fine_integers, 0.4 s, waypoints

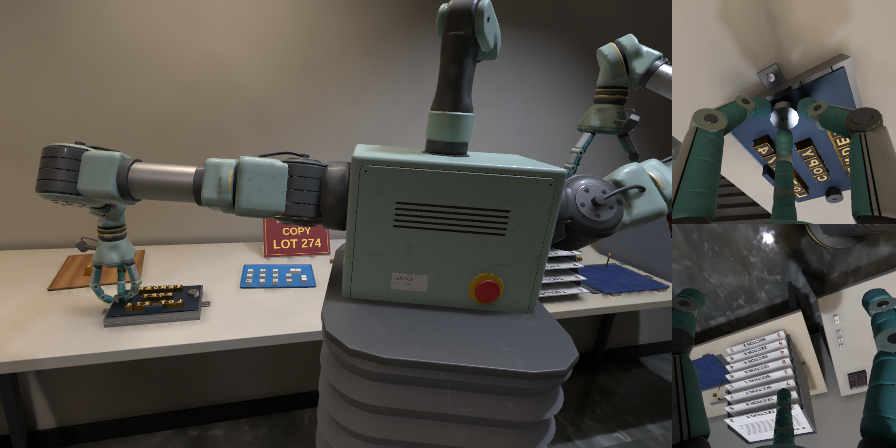R 326 -383 413, 0 0 -100, 51 86 0, 142, tips 0 -82 147, 71 41 147, -71 41 147. L 249 696 47, 1 1 -100, 92 39 1, 29, tips 0 23 146, 20 -11 147, -20 -11 147. Base. Camera -565 120 519, 96 6 -29, 8 -99 6
32590,-38261,41285,-8242,-30310,-8,14210,0,-8182,14668,7069,4081,14674,-7070,4079,14674,24868,69621,4673,17304,26181,132,2947,0,2292,14647,1951,-1092,14674,-2000,-1122,14699,0,0,0

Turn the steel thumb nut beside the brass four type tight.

32595,-38257,41258,-8016,-30365,15,14210,0,-8180,14669,7068,4080,14675,-7068,4079,14675,24865,69619,4643,22,31361,38,2831,0,2259,14646,1934,-1079,14611,-1992,-1108,14703,25,-28,4
